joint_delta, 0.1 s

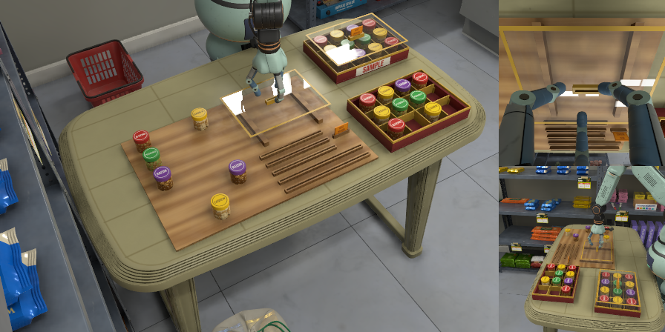R joints 21 34 118 7 21 -88, 378 -157 95, 0 0 -100, 50 87 0, 57, tips 0 -36 147, 31 18 146, -31 18 146. Torso joints 274. Base. Camera 1420 -711 1048, -62 28 -73, 47 88 -6

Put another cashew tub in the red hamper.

R565508488509507428501t500500500i500500500m500500500 B500500500
